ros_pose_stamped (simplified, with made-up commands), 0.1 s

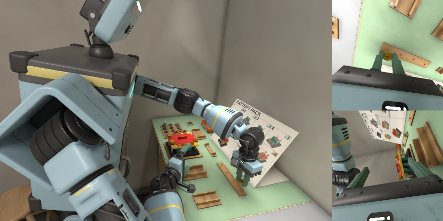R 328 62 129, 61 79 0, 1 -1 -100, 110. L 543 -26 64, -1 0 -100, -30 95 0, 25. Base. Camera 182 -563 633, 7 91 -40, 100 -8 0
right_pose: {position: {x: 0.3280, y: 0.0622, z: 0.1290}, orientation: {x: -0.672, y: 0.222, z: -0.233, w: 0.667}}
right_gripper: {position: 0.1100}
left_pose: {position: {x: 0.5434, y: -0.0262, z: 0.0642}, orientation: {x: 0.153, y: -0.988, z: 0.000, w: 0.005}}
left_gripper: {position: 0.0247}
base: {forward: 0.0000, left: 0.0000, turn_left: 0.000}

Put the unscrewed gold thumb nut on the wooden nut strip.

right_pose: {position: {x: 0.3279, y: 0.0621, z: 0.1289}, orientation: {x: -0.672, y: 0.222, z: -0.233, w: 0.667}}
left_pose: {position: {x: 0.5439, y: -0.0260, z: 0.0632}, orientation: {x: 0.154, y: -0.988, z: 0.000, w: 0.005}}
left_gripper: {position: 0.0154}
base: {forward: -0.0001, left: -0.0001, turn_left: 0.000}
